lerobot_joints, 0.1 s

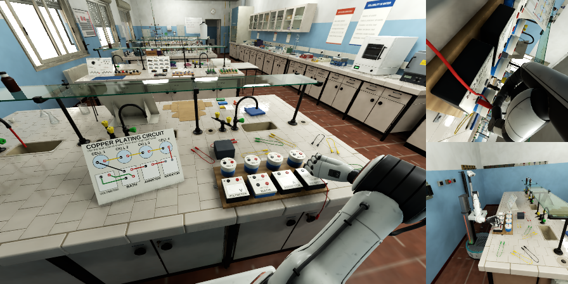R joints 68 39 91 51 92 125, 544 -507 1012, 89 -32 -33, 33 94 -3, 0, tips 25 58 155, 27 74 158, 9 64 89, -15 61 79, -31 59 72. Torso joints 516. Base. Camera 27 138 1599, 80 -15 -58, -18 -98 0
{"j1.pos": 68.3, "j2.pos": 38.7, "j3.pos": 91.0, "j4.pos": 51.3, "j5.pos": 92.4, "j6.pos": 124.9, "grip.pos": 0, "thumb_x.pos": 24.9, "thumb_y.pos": 58.1, "thumb_z.pos": 155.3, "index_x.pos": 27.2, "index_y.pos": 74.3, "index_z.pos": 157.8, "middle_x.pos": 9.0, "middle_y.pos": 63.8, "middle_z.pos": 89.0, "ring_x.pos": -14.7, "ring_y.pos": 61.5, "ring_z.pos": 79.4, "little_x.pos": -31.4, "little_y.pos": 59.3, "little_z.pos": 72.2, "t1.pos": 516.0, "forward.pos": 0.0, "left.pos": 0.0, "turn_left.pos": 0.0}

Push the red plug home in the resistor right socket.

{"j1.pos": 68.3, "j2.pos": 38.8, "j3.pos": 90.8, "j4.pos": 51.4, "j5.pos": 92.4, "j6.pos": 124.8, "grip.pos": 0, "thumb_x.pos": 24.9, "thumb_y.pos": 61.1, "thumb_z.pos": 152.3, "index_x.pos": 27.2, "index_y.pos": 71.3, "index_z.pos": 153.8, "middle_x.pos": 9.1, "middle_y.pos": 62.8, "middle_z.pos": 94.0, "ring_x.pos": -14.7, "ring_y.pos": 59.5, "ring_z.pos": 82.4, "little_x.pos": -30.4, "little_y.pos": 57.3, "little_z.pos": 75.2, "t1.pos": 516.0, "forward.pos": 0.0, "left.pos": -0.2, "turn_left.pos": 0.0}
